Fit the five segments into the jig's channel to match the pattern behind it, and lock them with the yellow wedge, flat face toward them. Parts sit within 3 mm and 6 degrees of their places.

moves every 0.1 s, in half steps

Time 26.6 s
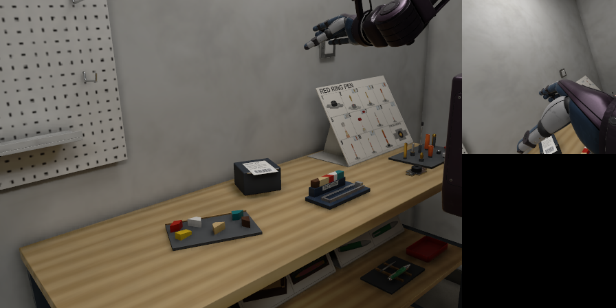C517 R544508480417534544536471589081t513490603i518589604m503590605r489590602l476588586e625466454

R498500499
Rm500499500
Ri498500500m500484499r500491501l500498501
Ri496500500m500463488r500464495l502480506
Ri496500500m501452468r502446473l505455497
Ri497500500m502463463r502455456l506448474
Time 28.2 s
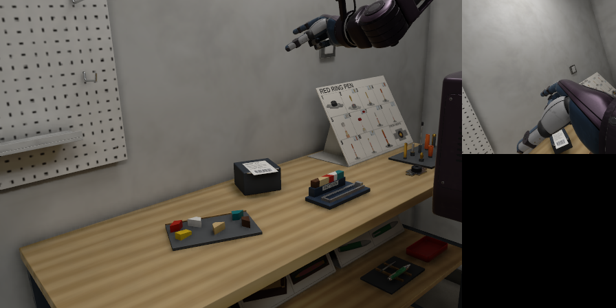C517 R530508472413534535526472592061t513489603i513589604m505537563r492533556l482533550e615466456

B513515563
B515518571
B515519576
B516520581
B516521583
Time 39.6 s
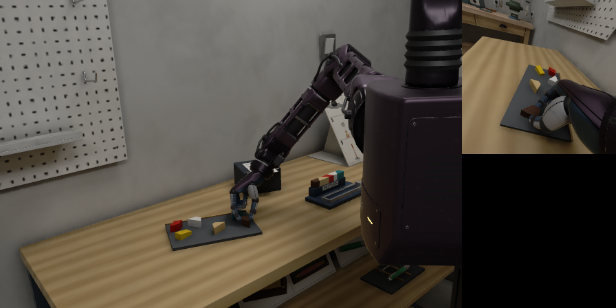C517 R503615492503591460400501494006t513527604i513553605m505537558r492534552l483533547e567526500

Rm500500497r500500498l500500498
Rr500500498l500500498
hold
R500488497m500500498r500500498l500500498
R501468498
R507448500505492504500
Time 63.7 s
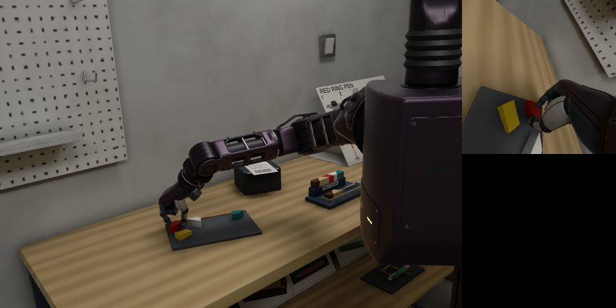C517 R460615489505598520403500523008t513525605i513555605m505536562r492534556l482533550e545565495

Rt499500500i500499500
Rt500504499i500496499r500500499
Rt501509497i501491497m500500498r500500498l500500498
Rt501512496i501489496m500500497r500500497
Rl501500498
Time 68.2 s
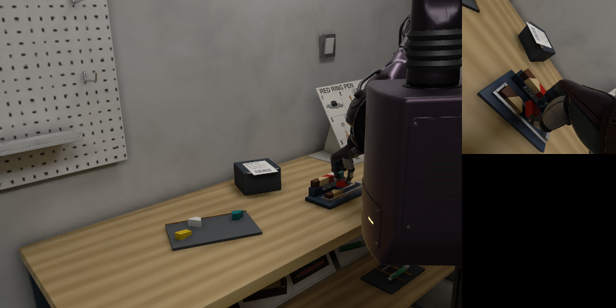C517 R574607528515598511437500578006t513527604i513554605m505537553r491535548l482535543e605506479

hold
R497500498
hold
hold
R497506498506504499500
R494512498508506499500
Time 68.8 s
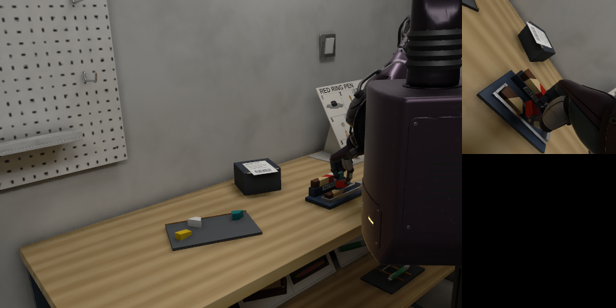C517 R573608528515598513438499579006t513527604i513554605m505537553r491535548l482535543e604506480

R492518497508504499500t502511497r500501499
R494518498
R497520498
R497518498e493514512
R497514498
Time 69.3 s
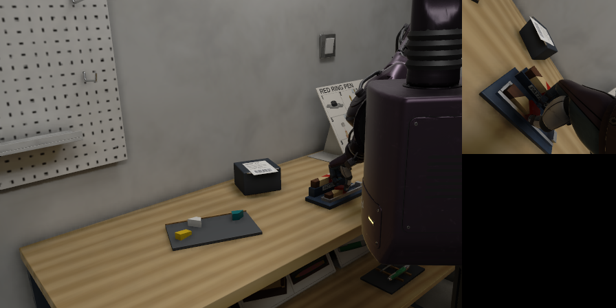C517 R573612528515598515439497579006t514527604i513553605m505537553r491536547l482535543e604510482

R497510498
R497504498
R497502498
hold
hold
Rt501506498i501495498
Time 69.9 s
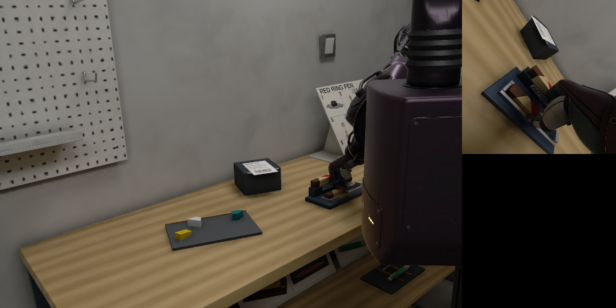C517 R573613528515598516439497579006t513526604i513553605m505537553r491536547l482535543e604511483

Rt501500500i501500500
Rt500498500i500502500
R497502498t500496500i500505500
hold
hold
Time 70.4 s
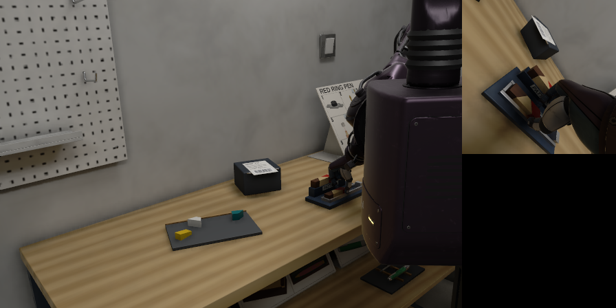C517 R572613528515598516439497579012t513522604i513557604m505537553r491536547l482535543e604511483

hold
Ri500500501
hold
Ri500499500
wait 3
R498478499
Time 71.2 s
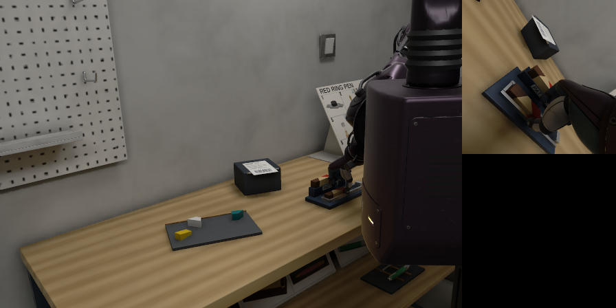C517 R572613528515598515439497579013t513522604i513557605m505537553r491536547l482535543e603511483

R495456496500498500500t501499500
R480434490502488501500t500498500m500500502r500500501l500500501
R454428481502474504500m500500505r500499503l500499503
R424434471507454508500t499499500
R402446461511438508500t499497500i499504500m500500505r500498505l500499504
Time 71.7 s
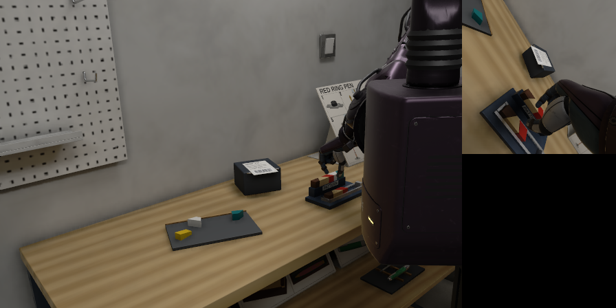C517 R562598525509597521424493564015t513520604i513557605m505537558r491535550l482534545e604502477

R389460454518430509500m500500504r500500503
R385472454521428506500m500500502r500500503
R380480453523426502500m500500502r500500502l500500501
R376486452521426498500l501500501
R376490455518426496500r500500502l501500501
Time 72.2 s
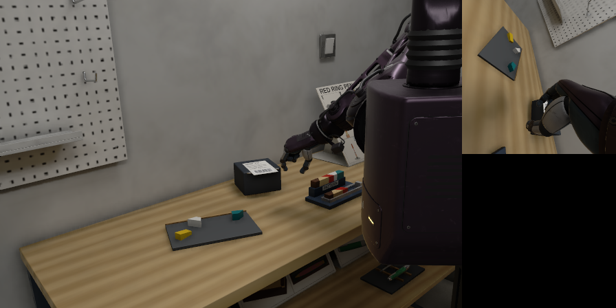C517 R534592514490593537401486508019t513517604i512561605m505537561r492534554l482533548e605506479

R373494452513426492500m500500501
R374498455507426490500r500500501l500500501
R372502454504426488500
R374506455500426490500e420558557
R374512455497424490500e420584557
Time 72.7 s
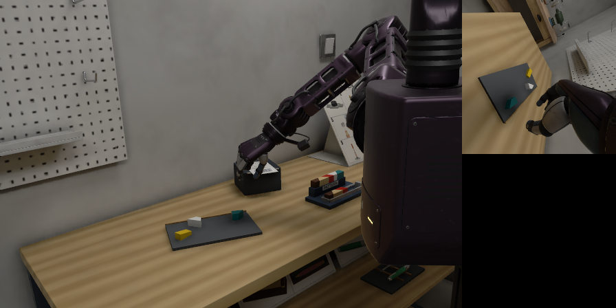C517 R503593504476593529415495448019t513517604i512561605m506537562r492534555l482533549e587512492

R375518456499424494500e415606554
R378524456502426497500e404622545
R387532458506432502500
R402538464509442504500
R430544473509458504500
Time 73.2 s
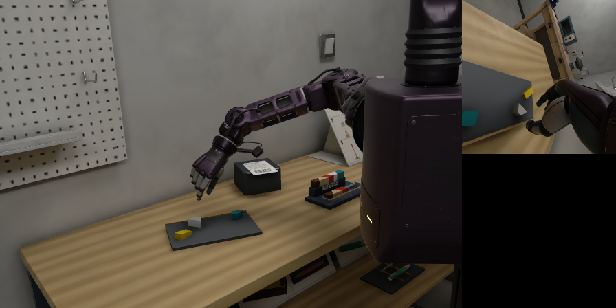C517 R476600495464592516456498410019t513517604i512561605m506537562r492534555l482533549e565539501

R454542481508474503500
R478532489504486501500
R492520494
hold
hold
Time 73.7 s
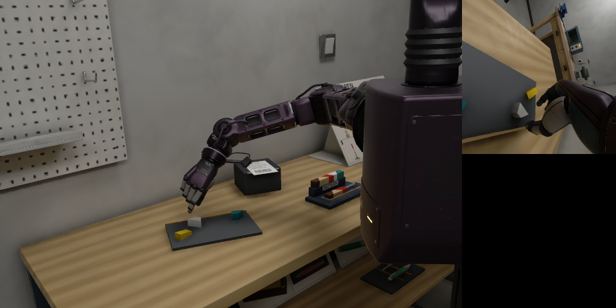C517 R472606493462591515464500407019t513517604i512561605m506537562r492534555l482533549e557548501

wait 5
R502500497
hold
hold
R501498498
hold
hold
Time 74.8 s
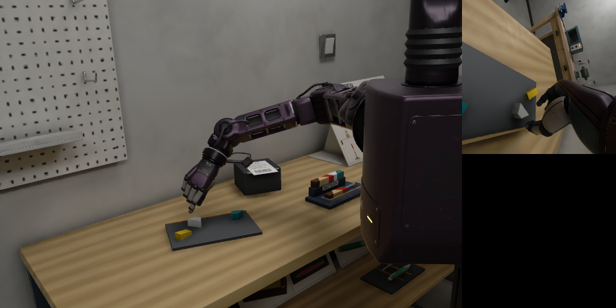C517 R472606493462591515464500407019t513517604i512561605m506537562r492534555l482533549e558547501

R501516498
R504532498500500503500
R502540497
R501534498
R500524497
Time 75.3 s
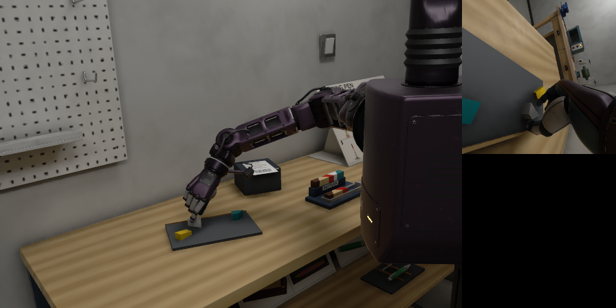C517 R473613493461591515464500407019t513517604i512561605m506537562r492534555l482533549e557550501

R500514497
hold
hold
hold
Rt500505500i500496500
hold
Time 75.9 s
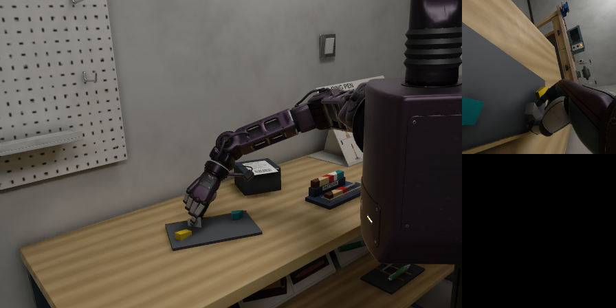C517 R473615493461591515464500407017t513519604i512560605m506537562r492534555l482533549e557551500

Rt500505500i500496500
Rt500504500i500496500
Rt500504500i500496500
Rt500504500i500496500
Rt500504500i501496500
Rt500501500i500499500
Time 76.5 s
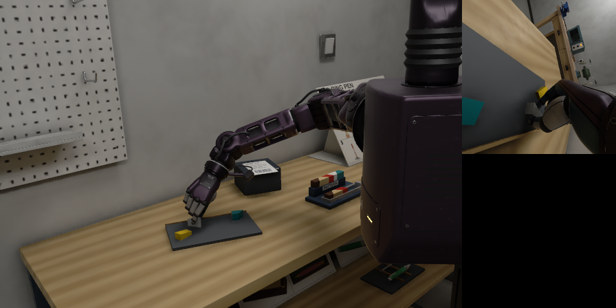C517 R473614493461591515464500407008t513525605i513555605m506537562r492534555l482533549e557550500

Rt500504499i501496499
Rt500509497i501492497m500500498r500500498l501500499
Rt501512496i502489496m500500497l501500498
Rr500500498
Ri501489497m500500497r500500498l500500498
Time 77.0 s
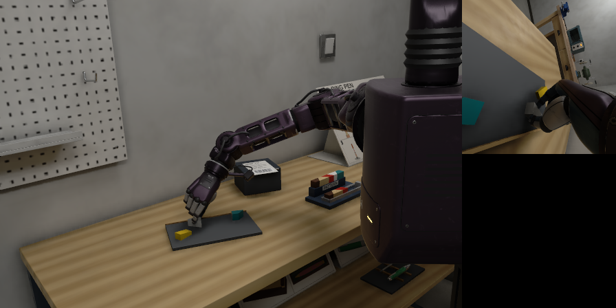C517 R473615493461591515464500407006t513527604i513553605m506537559r492534553l482533548e557550500

Ri501489497r500500498l500500498
Rm500500497r500500498
Rr500500498l500500498
hold
R501496498m500500498r500500498l500501498
R501478498500502500500
R507458500498504499500m500500498r500501498l500501498
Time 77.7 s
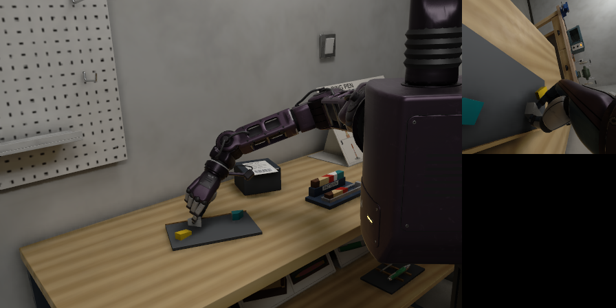C517 R473613493461591515464500407006t513527604i513554605m506537555r492534549l482534544e557550501

R527436508497516498500
R551428516494528495500m500501498l500501499
R581430528495546494500
R604442535495558494500r500501499
R619454542497568498500
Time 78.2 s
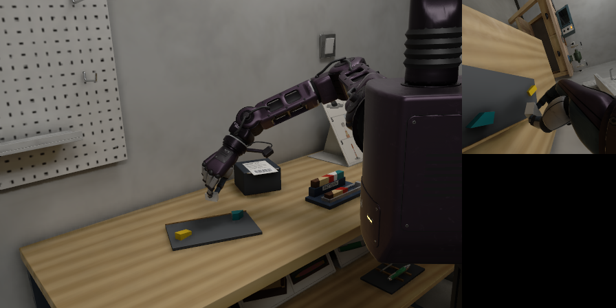C517 R487598498470593521440499420006t513527604i513554605m506538553r492535548l482535543e572530500

R625466544498570503500
R626476545500572507500
R625482544500570510500
R626488545499572512500
R626492545499570512500
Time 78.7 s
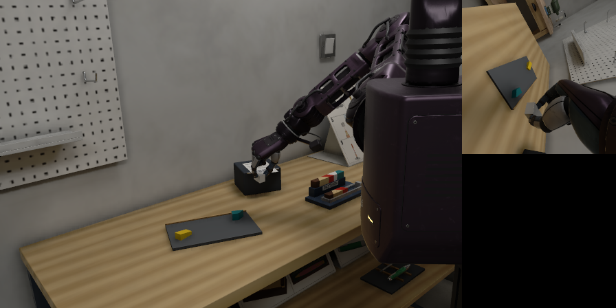C517 R518592510481592535405492469006t513527604i513554605m506538553r492536547l482535543e596510487

R625498546496570509500
R624502548492570504500
R624508548488574499500
R621512548488574493500e504462471
R620520550491574488500e476456489
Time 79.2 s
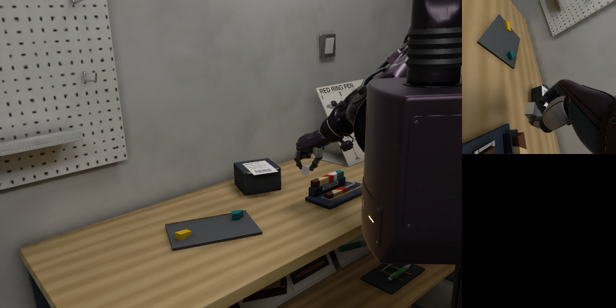C517 R549593521499594535405489528006t513527604i513554605m506538553r492536547l482535543e609505475

R617526550494574485500e457460508
R608534546498568483500e453478522
R591542538502558484500
R568548526505542486500
R544546518506528489500
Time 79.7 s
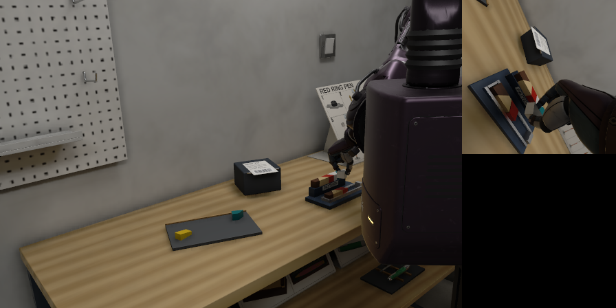C517 R575602531526593526431498573006t513527604i513554605m506538553r492536547l482535543e602502479

R518534509504514495500
R503522502
R497510498
R497502498501500498500
hold
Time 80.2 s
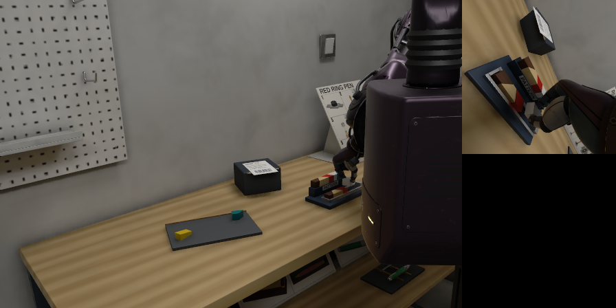C517 R578607532529592526436499577006t513527604i513554605m506538553r492536547l482535543e601506482

hold
hold
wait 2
R496500499
hold
hold
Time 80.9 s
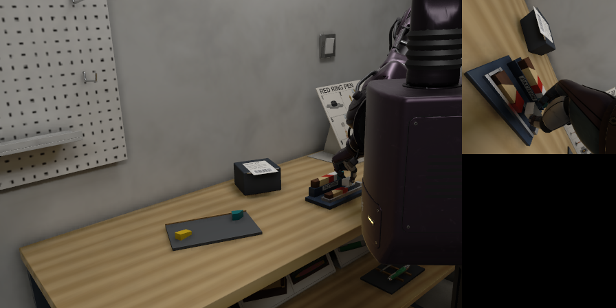C517 R578607532530592526436499577006t513527604i513554605m506538553r492536547l482535543e601506483

hold
R495504496504500498500
R492510497506500495500
R492516497
R494516498
R497516498
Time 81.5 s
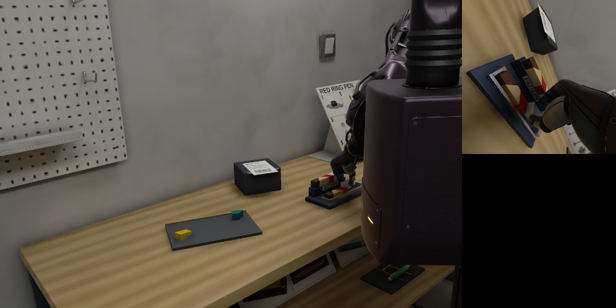C517 R577610532531590529436498577006t513527604i513554605m506538553r492536547l482535543e599509485

R500516497
R500512497
R497512498
R497510498500500500500
R496508499
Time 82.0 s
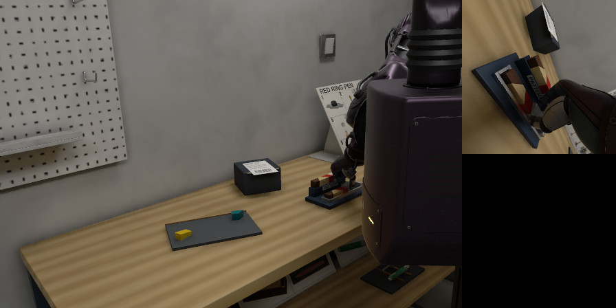C517 R577612532531590529436497577007t513525604i513553605m506538553r492536547l482535543e599511486

Rt503512497
R496506499
hold
hold
Rt502514496i501492498
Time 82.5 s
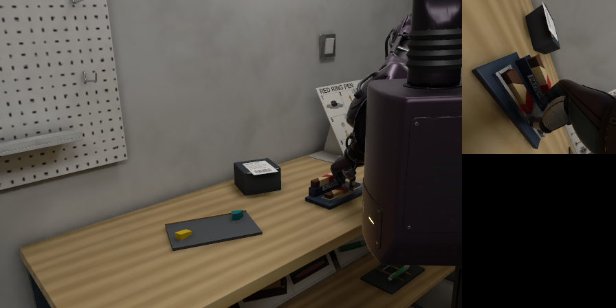C517 R577613532531590529436497577008t514524605i513552604m506538553r492536547l482535543e599511486

Rt501507498i501496499
Rt500501500i500499500
Rt500498500i500502500
R497502498t500497500i500503500
hold
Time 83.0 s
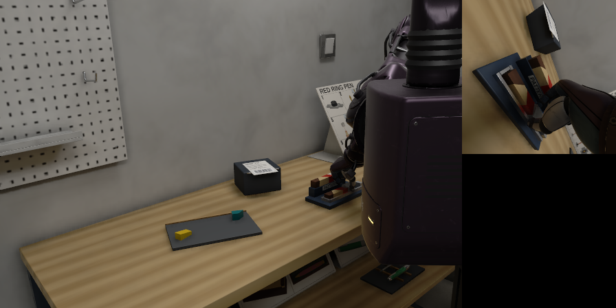C517 R576613532531590529436498577012t513521605i513554605m506538553r492536547l482535543e599512486

hold
hold
Ri500499500
hold
hold
R498478499
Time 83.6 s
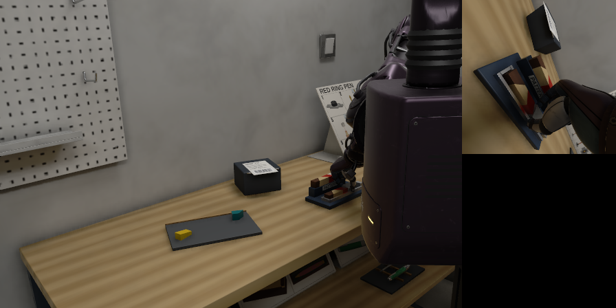C517 R577613532531590529436498577013t513520605i513555605m506538553r492536547l482535543e599512486

R496456499500498500500
R483434492494486501500i500501500m500499502r500500501l500500501
R468430483490472503500i500502501m500500505r500499504l501498504
R448436476488452506500i500503501m500500505r500499503l500499503
R434448471487438510500t500496500i500506501m500500505r500499505l500498504
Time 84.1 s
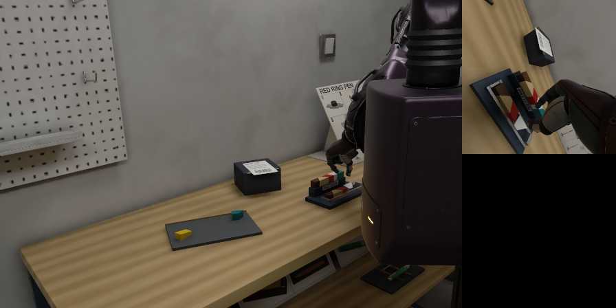C517 R571600530525592529424500565014t513520605i513557605m506538556r492535550l482534546e601501478

R428462469492428511500i500505500m499501503l500500503
R427472468497426508500m499498504r500500503
R424480465504424505500m500499503l500500501
R419484464506424502500m500500501r500500502l500500501
R419488464510426497500m500500501
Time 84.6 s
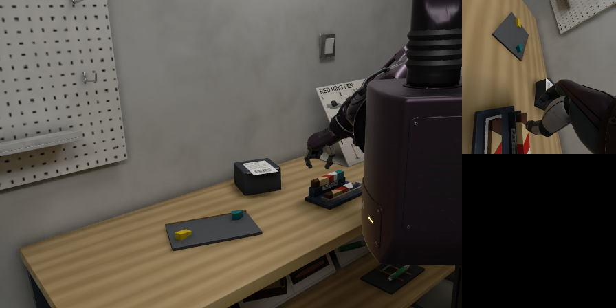C517 R553593522501594535401497511020t513517605i513562605m505537561r492535554l482534549e612507474

R418492466512426491500e488532529
R418494466510426487500r500499501l501499501
R418496466506428485500
R416498465503428482500
R418502466498428483500
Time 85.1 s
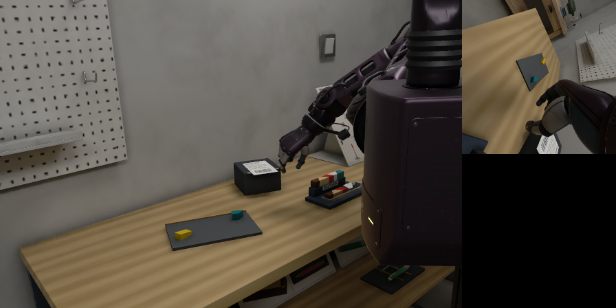C517 R533592515488592538413508451020t513517605i513562605m505536562r492534556l482533550e604511483

R418506469494428485500
R420508470490428490500
R423510470486428495500
R424512471486428499500
R426518472485428506500
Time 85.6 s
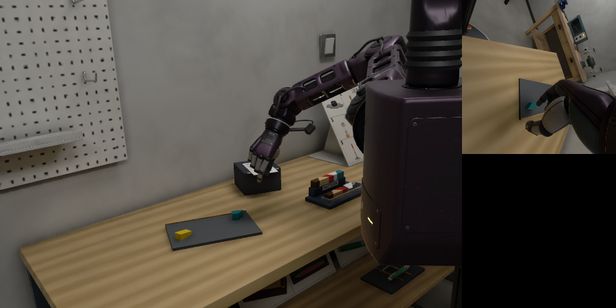C517 R514594507477595519457507410020t513516605i513562605m505536562r492534556l482533550e587523496

R428524473487428510500
R435530474489436514500
R441534476495444516500
R456538479499458514500
R468540486502470511500
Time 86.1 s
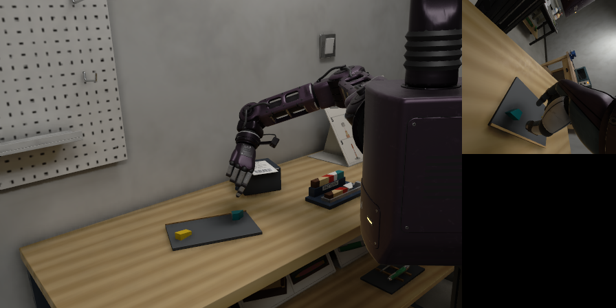C517 R499601501462592496507499400020t513516605i513562605m505536562r492534556l482533550e568539501

R484532491502484507500
R495520496
R500508497
hold
hold
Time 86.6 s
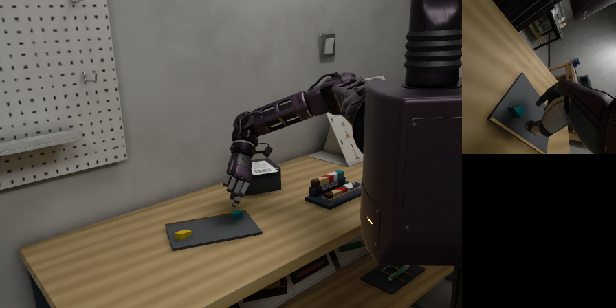C517 R496606500460591494514500401020t513516605i513562605m505536562r492534556l482533550e564542501

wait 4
R504498498
hold
hold
R500500497
hold
hold
R500516497
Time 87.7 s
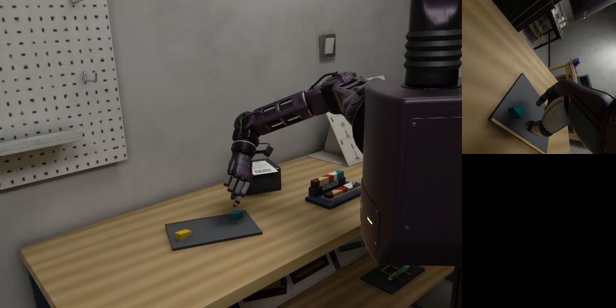C517 R497606500460591494514500401020t513516605i513562605m505536562r492534556l482533550e565541501

R500534497500498500500
R500542497
R500538497
R500526497
R501516498
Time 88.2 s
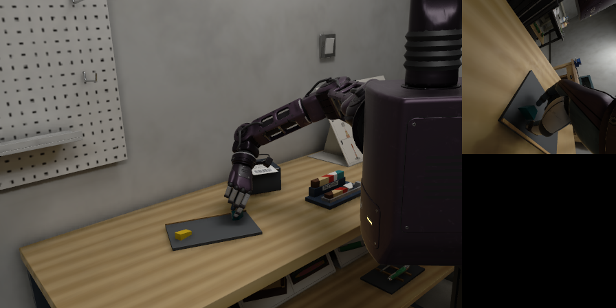C517 R497614500460591494515500401020t513516605i513562605m505536562r492534556l482533550e562544501

hold
R500502497
hold
Rt500506500i500495500
hold
Ri500495500
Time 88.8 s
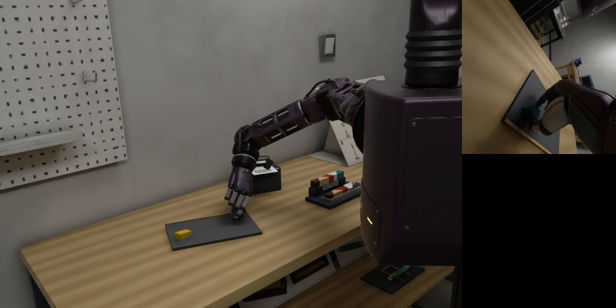C517 R497615500460591494515500401015t513520605i513559606m505536562r492534556l482533550e562545501

Rt500505500i500495500
Rt500504500i500495500
Rt500504500i500495500
Rt499505500i500494500
Rt500504499i500496499r500500499
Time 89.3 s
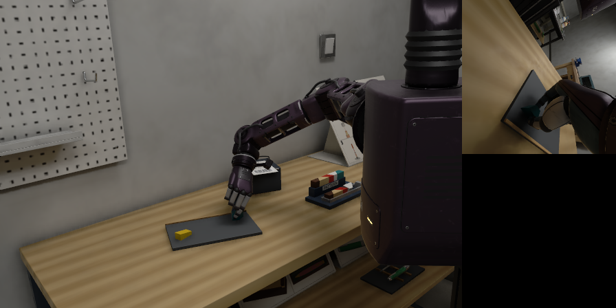C517 R497615500460591494515500401008t513525605i513554606m505536562r492534556l482533550e562545501

Rt500508497i501492497m500500498r500500498l500500499
Rt501513495i502488495m500500497r500500497l500500498
Rt501512496
Rt501513496i502488496m500500497r500500497l501500498
Rm500500497l501500498
Rr500500498
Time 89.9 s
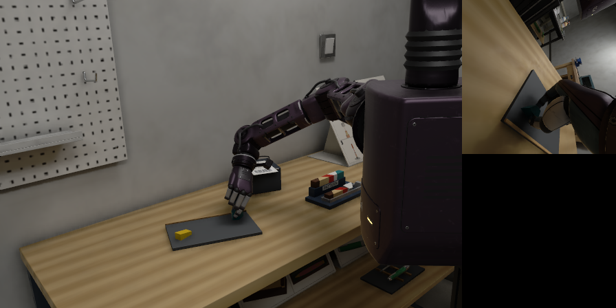C517 R497615500460591494515500401006t513526604i513552605m505537557r492534552l483533547e562545501

Rm500500497r500500498l500500498
R500496497
R501478498m500500498r500500498l500500498
R504458501500504497500m500500498r500500498
R518438509499518492500
R537428518500534487500
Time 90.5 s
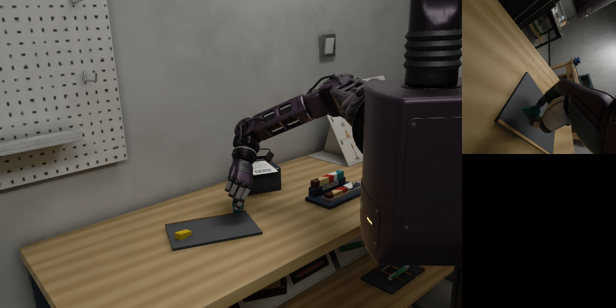C517 R498609501461592495511499401006t513526604i513552605m505537554r492533549l483533544e565542501

R555430534502552484500m500501499r499501499l500501499
R565442546506564482500e581442486
R568458556511570486500e580446480
R566468562516570489500
R568476566516570495500
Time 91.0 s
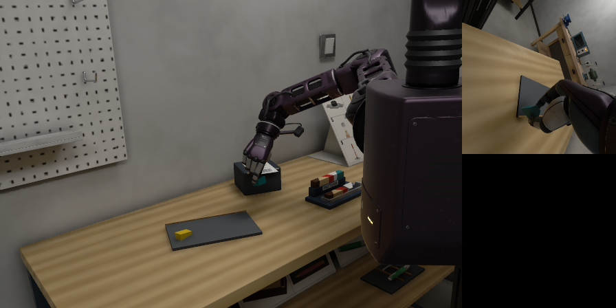C517 R513596513476595518461507408007t513526604i513552605m505538553r491534548l482534543e583527498

R568480569517572500500t502512497r500501499l500501499
R571484568517572508500
R574488565515572514500
R578490556510572517500e568482459
R580494547503570520500
